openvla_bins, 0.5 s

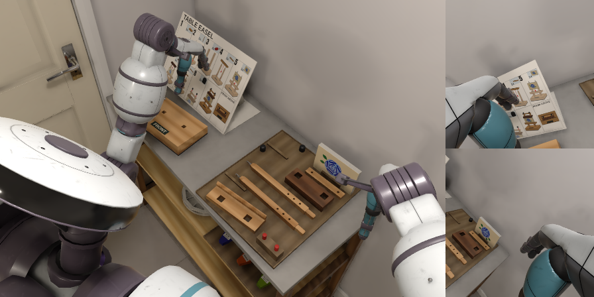R 344 134 914, 0 65 76, 55 -64 54, 119, tips 21 -14 152, 30 130 154, 6 130 155. L -100 -227 1300, 0 65 76, -55 64 -54, 119, tips 21 13 152, 30 -130 154, 6 -130 154. Base. Camera 1129, 0 -65 -76

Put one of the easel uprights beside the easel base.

128 128 128 128 128 128 255 128 128 128 128 128 128 128 128 128 128 128 128 128 128 128 255 128 128 128 128 128 128 128 128 128 133 98 136
